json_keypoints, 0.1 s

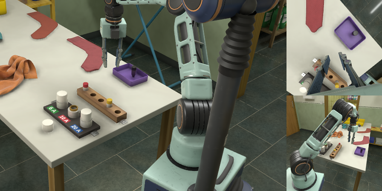R 548 -275 120, 2 -1 -100, -69 -73 0, 38. Base. Camera -319 921 897, 43 -73 -53, -83 -55 8
{"arm": {"points": [546.5, -273.8, 239.8, 568.4, -254.5, 119.8, 528.6, -296.4, 119.7]}, "base": [0.0, 0.0, 0.000]}

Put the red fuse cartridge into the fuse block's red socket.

{"arm": {"points": [559.8, -222.1, 238.8, 578.2, -198.1, 119.1, 546.7, -246.6, 118.5]}, "base": [-0.2, 0.3, 0.000]}
